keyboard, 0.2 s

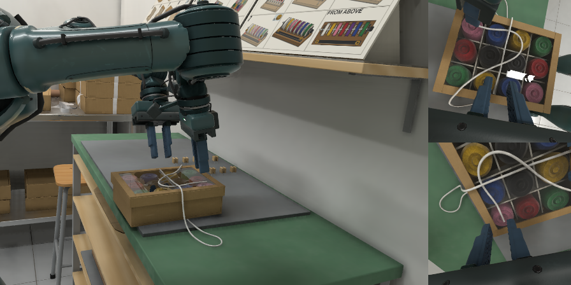R -6 245 842, 19 98 7, -32 -1 95, 23. L -104 244 912, 22 88 -42, -89 -1 -46, 23. Base. Camera 369, 2 22 97, 100 -9 0

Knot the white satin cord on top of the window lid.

R> f6 w2 q3 L> d1 f9 s1 e1
